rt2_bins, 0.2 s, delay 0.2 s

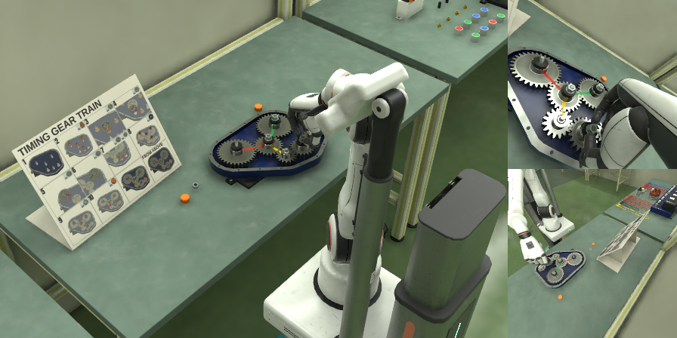R 441 -278 63, 0 0 -100, 96 -29 0, 10, tips 24 44 154, 25 88 156, 9 62 105, -14 57 94, -30 56 84. Base. Camera -487 934 1322, 51 -54 -67, -73 -68 0

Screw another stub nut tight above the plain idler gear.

0 127 128 128 128 128 109 245 128 131 128 128 125 128 128 128 128 128 128 128 128 128 128 128 128 128
